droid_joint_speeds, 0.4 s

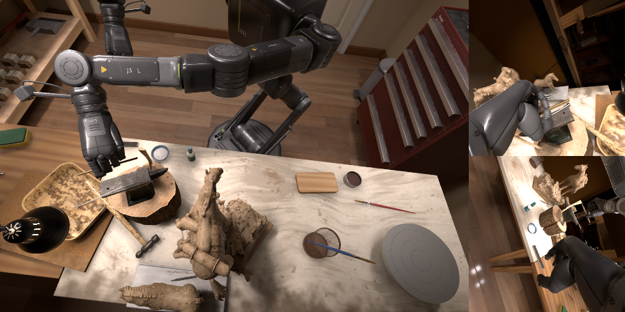R joints 88 61 -78 110 95 -58 -36, 482 -201 210, 32 -7 -95, 22 98 0, 21, tips 15 22 124, 15 73 125, 7 43 74, -10 40 66, -22 39 60. L joints 103 -1 -101 34 55 -99 108, 688 162 276, 22 15 -96, -23 -95 -20, 0, tips 18 -37 107, 20 -52 108, 7 -44 65, -10 -42 58, -22 -41 53. Torso joints 288. Camera 613 511 785, -34 -33 -88, -77 63 6

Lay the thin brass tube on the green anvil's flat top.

[0.00, 0.00, 0.00, 0.00, 0.00, 0.00, 0.00, 0.78, 0.000, 0.000, 0.000, 0.000, 0.000, 0.000, 0.000, 0.000, 0.000, 0.000, 0.000, 0.000, 0.000, 0.000, 0.000, -0.06, 0.03, -0.01, 0.05, -0.04, 0.03, 0.06, 1.00, -0.001, 0.003, 0.001, -0.001, -0.002, 0.001, 0.000, 0.000, 0.007, 0.000, 0.004, 0.006, 0.002, 0.001, 0.003, 0.000]
